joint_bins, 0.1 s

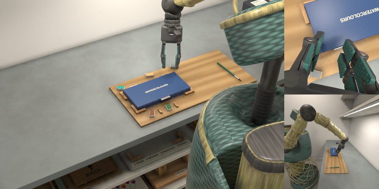R joints 137 6 34 96 -13 -66 52, 666 41 847, -36 11 -93, 30 95 0, 38. Torso joints 419. Camera -638 466 1827, 75 -18 -64, -23 -97 -1

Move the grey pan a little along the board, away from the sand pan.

125 129 125 122 125 127 124 86 128
